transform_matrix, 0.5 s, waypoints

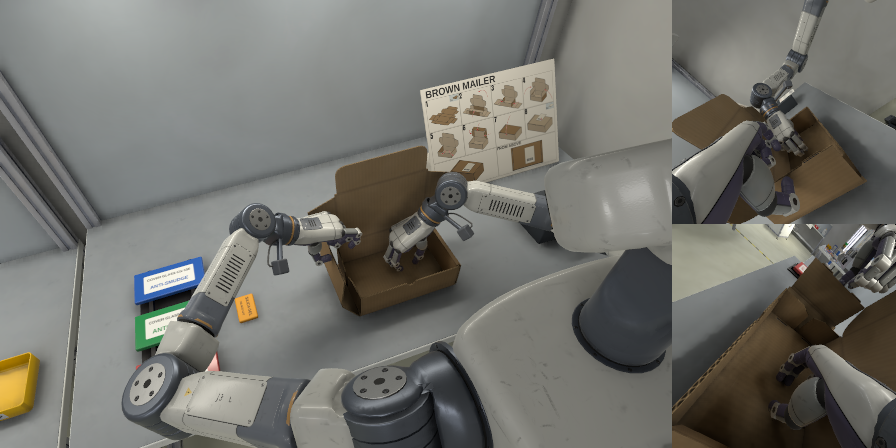R 505 -30 17, 1 -2 -100, 0 100 -2, 28, tips 17 23 124, 24 66 124, 6 67 125, -10 41 65, -21 40 59. L 495 140 140, 0 -35 -94, 0 94 -35, 25, tips 16 -20 105, 16 -76 107, 6 -43 74, -10 -40 66, -21 -39 59. Base. Camera -62 303 868, 65 -18 -74, -33 -94 -5
right matrix: -1.000 0.000 0.008 0.505 0.000 1.000 -0.017 -0.030 -0.008 -0.017 -1.000 0.017; gripper: 0.028; thumb: 0.017 0.023 0.124; index: 0.024 0.066 0.124; middle: 0.006 0.067 0.125; ring: -0.010 0.041 0.065; little: -0.021 0.040 0.059
left matrix: -1.000 0.003 0.003 0.495 0.002 0.935 -0.354 0.140 -0.003 -0.354 -0.935 0.140; gripper: 0.025; thumb: 0.016 -0.020 0.105; index: 0.016 -0.076 0.107; middle: 0.006 -0.043 0.074; ring: -0.010 -0.040 0.066; little: -0.021 -0.039 0.059
base: 0.000 0.000 0.000

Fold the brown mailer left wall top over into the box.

right matrix: -1.000 -0.003 -0.002 0.504 -0.003 1.000 -0.004 -0.031 0.002 -0.004 -1.000 -0.003; gripper: 0.029; thumb: 0.015 0.025 0.124; index: 0.023 0.069 0.125; middle: 0.006 0.069 0.125
left matrix: -1.000 -0.007 -0.002 0.498 -0.005 0.898 -0.441 0.160 0.005 -0.441 -0.898 0.134; gripper: 0.027; thumb: 0.016 -0.017 0.106; middle: 0.006 -0.043 0.075
